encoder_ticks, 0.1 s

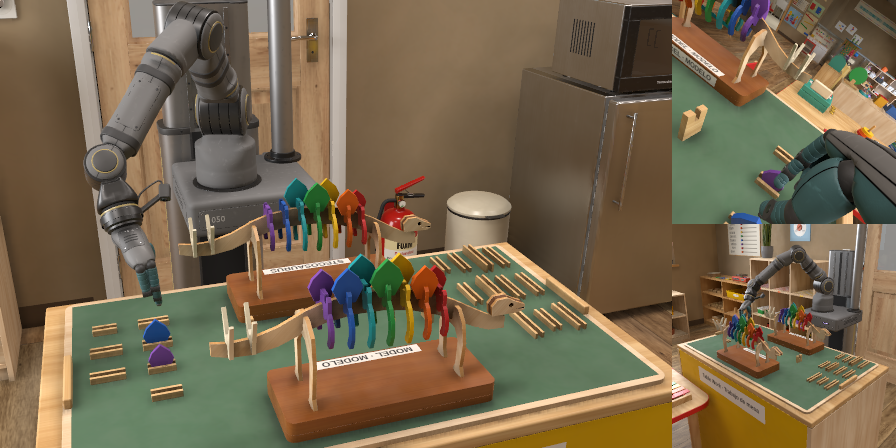R joints 20 37 -20 97 71 43 -83, 516 -202 106, 0 21 -98, 100 0 0, 8, tips 12 25 105, 13 54 105, 6 37 62. Torso joints 498. Base. Camera 1560 -263 653, -87 30 -39, 32 95 0
2276,2472,1821,3150,2850,2534,1109,8,12,25,105,13,54,105,6,37,62,498,0,0,2048

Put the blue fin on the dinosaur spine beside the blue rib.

2308,2522,1845,3142,2893,2522,1047,8,12,25,104,13,54,105,6,37,62,498,0,0,2048
